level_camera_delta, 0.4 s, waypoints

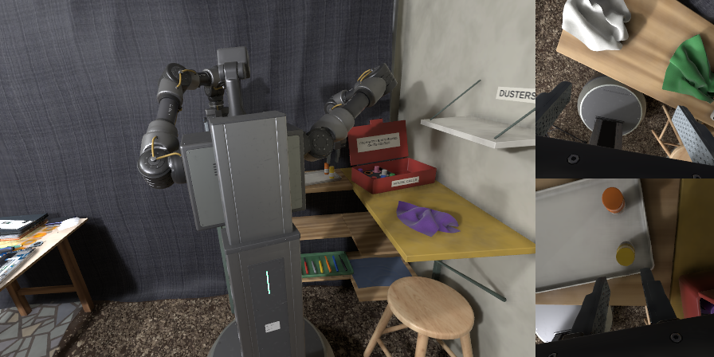R 293 440 1340, -3 99 13, 98 0 22, 34. L -251 254 1336, 0 100 0, 97 0 25, 110. Base. Camera 548, -3 36 93, 100 8 0

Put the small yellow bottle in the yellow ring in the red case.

R499502519501500500500 L500500500500500500500 B500500500
